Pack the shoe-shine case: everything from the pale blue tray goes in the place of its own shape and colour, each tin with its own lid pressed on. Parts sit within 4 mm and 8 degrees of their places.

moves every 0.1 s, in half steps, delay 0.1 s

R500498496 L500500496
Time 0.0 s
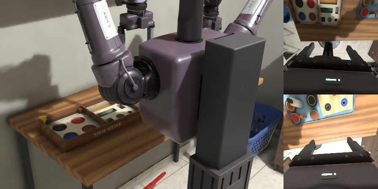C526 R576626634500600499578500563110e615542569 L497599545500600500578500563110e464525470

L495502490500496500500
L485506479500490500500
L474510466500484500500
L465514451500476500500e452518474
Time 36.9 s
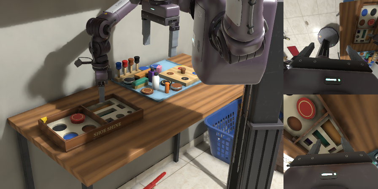C526 R464663580499600500482500598068e510563635 L513579487500600500444500583110e548510417

R577500576500494498500
R577500578500494500500
R577502576500494500500
R577502576502494500500
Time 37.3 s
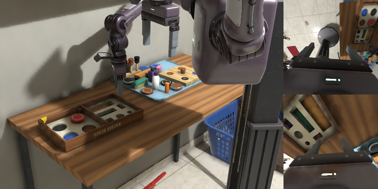C526 R481663598500600499478501597068e531565648 L513579487500600500444500583110e548510417

R577500576502496500500
R577502576500496498500
R577504574500494498500
R571510571502494500500e614518500
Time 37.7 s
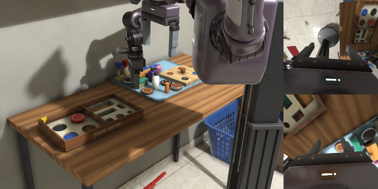C526 R498664615500600499474501596068e558567654 L513579487500600500444500583110e548510418

R554528554
R534542533500498500500
R517536515
R506522504
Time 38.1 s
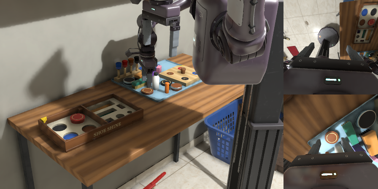C526 R508671626500600500471500596068e569569653 L514579487500600500444500583110e548510418

hold
R502500498
hold
hold
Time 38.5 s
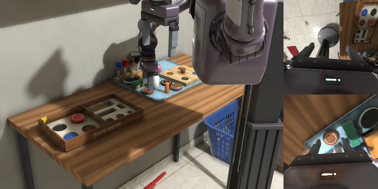C526 R508673626500600500471500596068e569569653 L513579487500600500444500583110e548510418

hold
hold
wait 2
R500498496
hold
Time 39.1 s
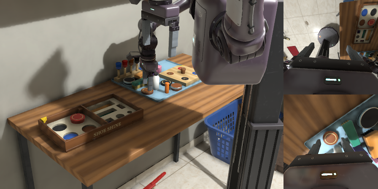C526 R508673626500600500471500596068e568569653 L513579487500600500444500583110e548510418

hold
hold
R502510498
R502520498
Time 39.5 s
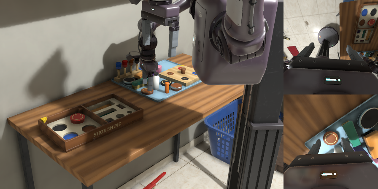C526 R508674626500600500471500596068e568569653 L513579487500600500444500583110e548510418

R502522498
R502520498
R502516498
R502508498
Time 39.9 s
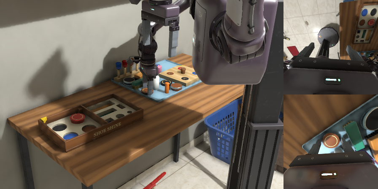C526 R508679626500600500471500596068e564568653 L513579487500600500444500583110e548510418

hold
hold
hold
R500498498500500500460
R500498498500500500460
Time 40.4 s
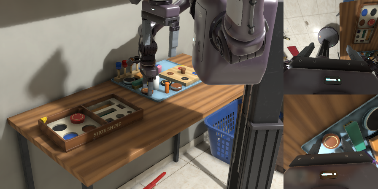C526 R508679626500600500471500596068e564568653 L513579487500600500444500583110e548510418

R502498500502500500460
R502498500
R502498498500500500460
R502498498500500500490
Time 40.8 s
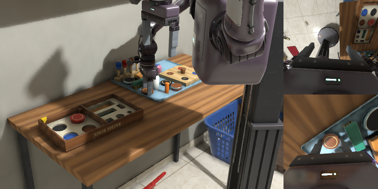C526 R508679626500600500471500596058e564568653 L513579487500600500444500583110e548510418

R502490498500500500490
R502472498500500500490
R502448498
R502426496
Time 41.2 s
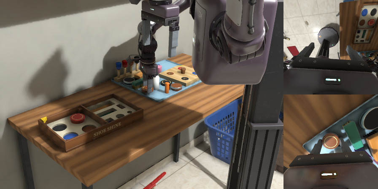C526 R508673626500600500471500596058e568568653 L513579487500600500444500583110e548510418

R508412499
R520410501e543486493 Le498500502
R541426509e555470488 Le498500502
R569456517e576458477 Le498500502
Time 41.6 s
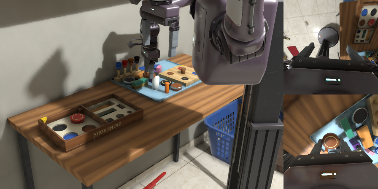C526 R513655627500600500471500596058e579566651 L513579487500600500444500583110e548510418

R587476520e593444465
R595488523e592430452
R587506520e574444453
R571530517
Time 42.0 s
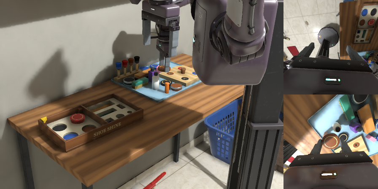C526 R532653632500600500471500596058e598553641 L514579487500600500444500583110e548510418

R547546511
R522552506
R506542500
R502524498
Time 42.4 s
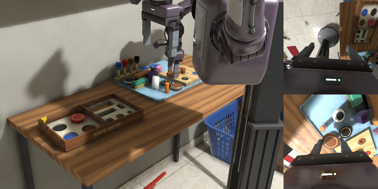C526 R538663634500600500471500596058e599552641 L513579487500600500444500583110e548510418

R502508498
hold
hold
hold
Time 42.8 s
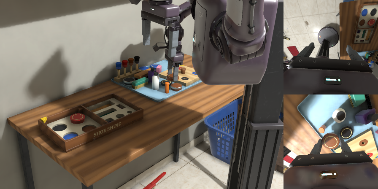C526 R538664634500600500471500596058e599552641 L513579487500600500444500583110e548510418

R500500498
hold
hold
R512508501
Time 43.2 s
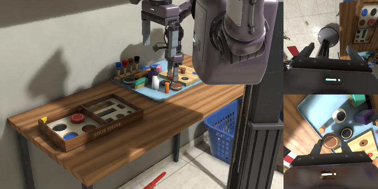C526 R538665634500600500471500596058e598552641 L513579487500600500444500583110e548510418

R522520504
R526526506e510502495
R524526506e506508496
R516524503
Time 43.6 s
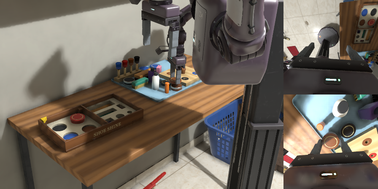C526 R543670635500600500471500596058e600553640 L513579487500600500444500583110e548510418

R508520501
R502518498
R502516498
R502514498
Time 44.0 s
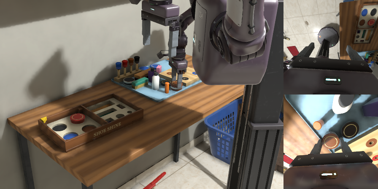C526 R543675636500600500471500596058e598554642 L513579487500600500444500583110e548510418

R502510498
hold
hold
hold
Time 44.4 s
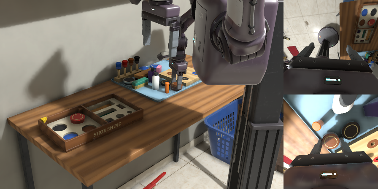C526 R544676636500600500471500596058e597554642 L513579487500600500444500583110e548510418

R502504498500500500510
hold
hold
hold
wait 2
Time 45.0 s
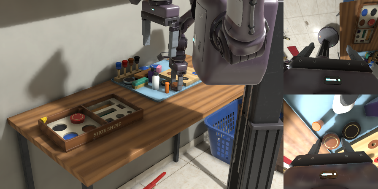C526 R543677636500600500471500596068e597555643 L513579487500600500444500583110e548510418

R502488498
R502472500
R497470514504500502500
R491482535510500503500e513498493
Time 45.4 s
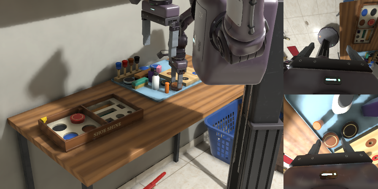C526 R543672637499600502471498596068e599553641 L513579487500600500444500583110e548510418

R487494545512500503500
R489504537510500503500
R496512522506500502500
R499518508504500502500
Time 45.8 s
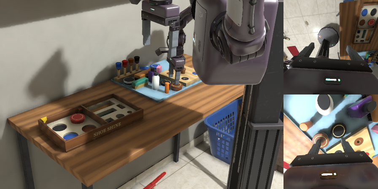C526 R541673645498600508471492595068e599554641 L513579488500600500444500583110e548510418

R502520502
R502528502
R502532502
hold
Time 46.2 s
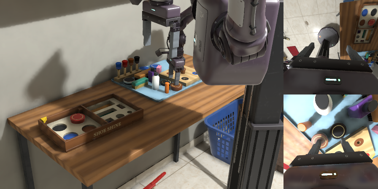C526 R541673645497600507471492595067e597554642 L514579486500600501444499583110e548510418

R502522504
R502506504
R504494496506500500500
R507486486502500500500e513498491
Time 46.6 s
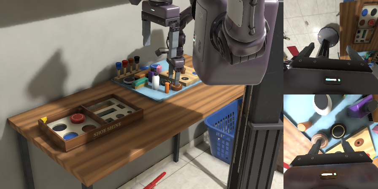C526 R541673645498600507471493595068e598554642 L513579487500600500444500583110e548510418

R510486469496500500500e515498491
R516494451490500499500e508498495
R515508455490500497500
R508520475494500498500
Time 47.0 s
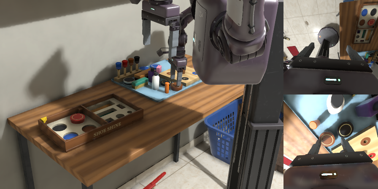C526 R543672636499600501471499596068e599554641 L514579487500600500444500583110e548510418

R503524492
R500518498
R502508498
hold
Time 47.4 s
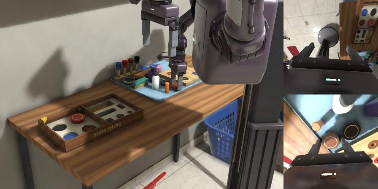C526 R543677636500600500471500596068e597555643 L513579488500600500444500583110e548510418

hold
hold
hold
R502500500500500500460
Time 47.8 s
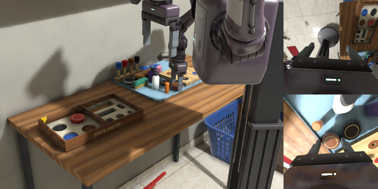C526 R544677635500600500471500596068e597555643 L513579487500600500444500583110e548510418

R502500498500500500460
R502498498500500500460
hold
hold
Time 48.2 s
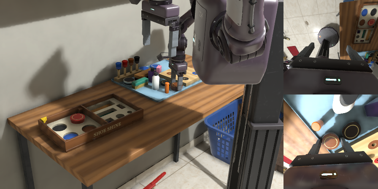C526 R544677636500600500471500596058e597555643 L513579487500600500444500583110e548510418

R502500498500500500490
R502492498500500500490
R502478498500500500490
R502464498
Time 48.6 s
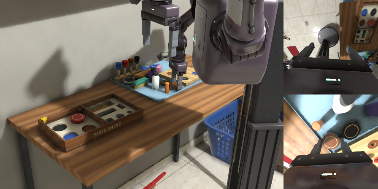C526 R544675636500600500471500596058e598554642 L513579488500600500444500583110e548510418

R502452496e528486480
R502456498
R502472498
R500486498
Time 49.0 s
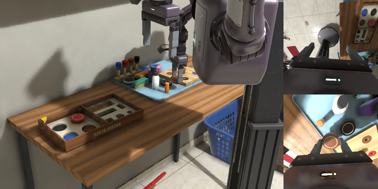C526 R544666635500600500471500596058e602551638 L513579487500600500444500583110e548510418

hold
hold
hold
hold
hold
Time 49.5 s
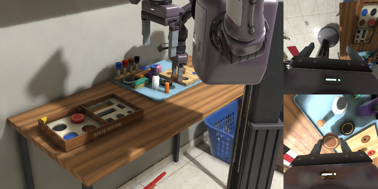C526 R543666635500600500471501596058e602551638 L513579487500600500444500583110e548510418

hold
R498476496
R491456487
R471456464
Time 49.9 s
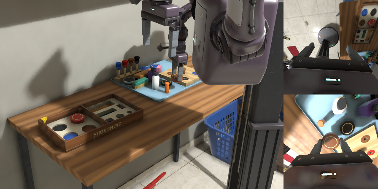C526 R543664635500600500471500596058e603550638 L513579488500600500444500583110e548510418

R450468442
R437484429e436532548
R429496425
R427498425
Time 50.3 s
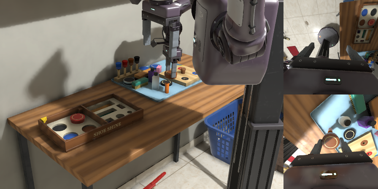C526 R531657622500600500471500596058e589555647 L513579487500600500444500583110e548510418

R429498423
R432498421
R431498423
R429500423
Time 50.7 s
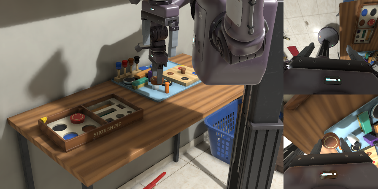C526 R515657605501600500471500596058e560564654 L513579487500600500444500583110e548510418

R429500423
R429498423e370528473
R431498423e376516461
R432498421e381502451
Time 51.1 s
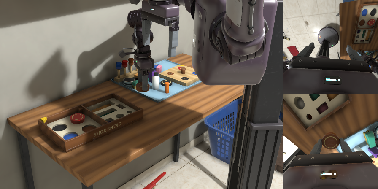C526 R498657588501600500471500596058e530571648 L513579487500600500444500583110e548510418

R432498421e388486442
R429498423e395474430
R429498423e405464425
R431498423e418460418
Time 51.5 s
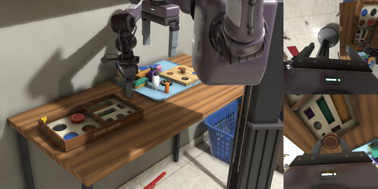C526 R482657571501600500471500596058e507565632 L513579487500600500444500583110e548510418

R431498425e428472415
R431498425
R429498425
R431500425
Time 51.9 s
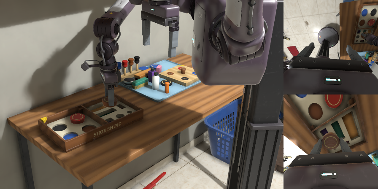C526 R468657555501600500471500596058e496562618 L513579487500600500444500583110e548510418

R435504429e461488407
R450520446e472492422
R466532465e482510449
R487530485500500502500e492520471
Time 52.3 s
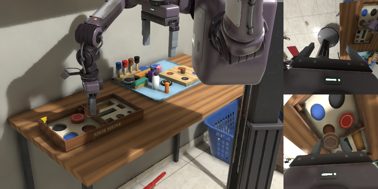C526 R454659540501600500471500596058e487561600 L513579487500600500444500583110e548510418

R498518498e497512488
R502508502
hold
hold
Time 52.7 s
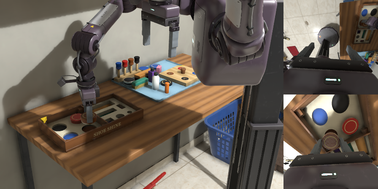C526 R452664538500600500471500596058e486564596 L513579487500600500444500583110e548510418

hold
hold
hold
R504498504
hold
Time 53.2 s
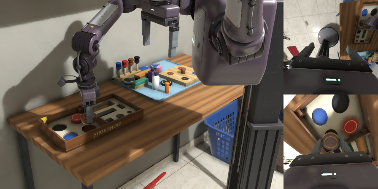C526 R452665538500600500471500596058e486564596 L513579487500600500444500583110e548510418

hold
hold
R500512502
R500526500
